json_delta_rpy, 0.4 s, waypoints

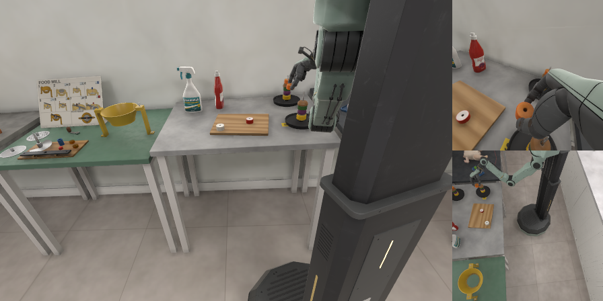R 666 -233 212, 13 39 -91, 95 -31 1, 18, tips 21 30 149, 23 82 150, 8 54 76, -13 51 68. Base. Camera -408 429 620, 81 -21 -54, -30 -95 -7

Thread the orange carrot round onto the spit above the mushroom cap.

{"arm": {"position": {"x": -35.8, "y": -53.7, "z": 0.0}, "rotation": {"roll": -0.2, "pitch": 0.4, "yaw": 0.5}, "grip": 0.03, "thumb": {"thumb_x": 4.6, "thumb_y": 35.1, "thumb_z": -12.1}, "index": {"index_x": 3.0, "index_y": -33.0, "index_z": -12.2}, "middle": {"middle_x": 0.0, "middle_y": -0.5, "middle_z": 0.7}, "ring": {"ring_x": 0.0, "ring_y": -0.8, "ring_z": 0.5}}, "base": {"forward": -0.1, "left": 0.0, "turn_left": 0.0}}
